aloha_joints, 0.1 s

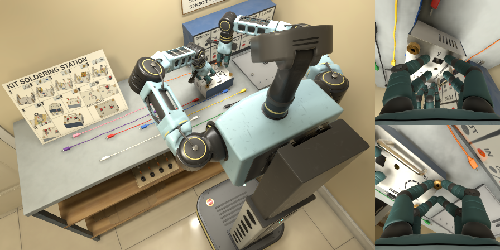R joints 85 30 -89 67 91 -87 83, 564 -170 90, -6 6 -100, 70 -71 -9, 12, tips 19 -14 131, 19 14 130, -19 6 130, -19 -6 130. L joints 107 10 -122 83 -69 43 93, 527 -48 92, 18 -32 -93, 87 49 0, 25, tips 19 20 131, 19 -21 131, -19 -19 131, -19 19 131. Torso joints 664. Base. Camera -211 353 963, 51 -20 -84, -43 -90 -5
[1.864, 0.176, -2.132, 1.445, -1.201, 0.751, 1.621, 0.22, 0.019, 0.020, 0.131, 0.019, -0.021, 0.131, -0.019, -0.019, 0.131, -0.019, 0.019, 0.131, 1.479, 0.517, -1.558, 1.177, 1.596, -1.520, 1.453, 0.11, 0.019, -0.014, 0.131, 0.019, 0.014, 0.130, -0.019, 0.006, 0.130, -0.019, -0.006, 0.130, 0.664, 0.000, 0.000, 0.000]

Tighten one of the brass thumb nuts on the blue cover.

[1.845, 0.169, -2.151, 1.442, -1.220, 0.722, 1.633, 0.30, 0.020, 0.020, 0.132, 0.019, -0.029, 0.134, -0.019, -0.019, 0.131, -0.019, 0.019, 0.131, 1.469, 0.511, -1.545, 1.161, 1.605, -1.536, 1.609, 0.15, 0.019, -0.017, 0.131, 0.019, 0.017, 0.130, -0.019, 0.009, 0.130, -0.019, -0.009, 0.130, 0.663, 0.000, 0.000, 0.000]
